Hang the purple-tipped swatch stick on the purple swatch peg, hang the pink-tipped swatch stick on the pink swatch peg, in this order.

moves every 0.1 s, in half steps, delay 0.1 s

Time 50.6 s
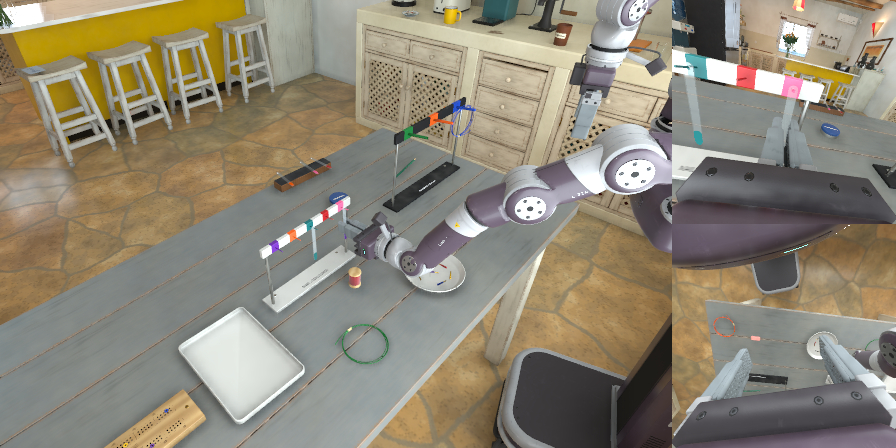C538 R627605463501600500454501411094e685513481 L501672471430509571571496571009e587616419

L517492485
L520494485
L522494482
L526492480
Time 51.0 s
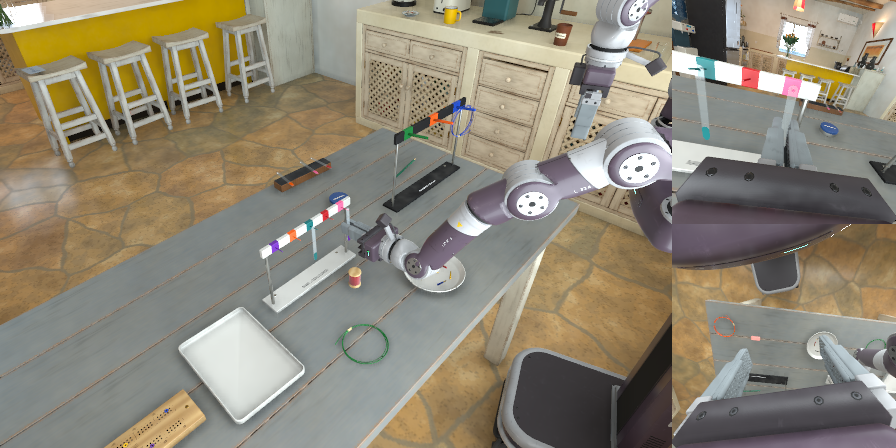C538 R628605463501600500454501411094e685513481 L504672468430509571571496571009e586612417

L525492481
L520494485
L512496491
hold
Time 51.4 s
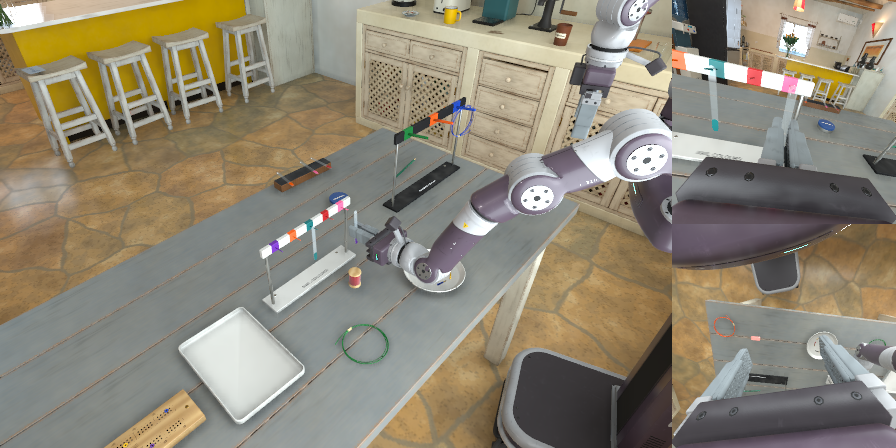C538 R628605463501600500454501411094e685513481 L508671464430509570570496571009e586608415

hold
B500501500
B502507500
B504518500
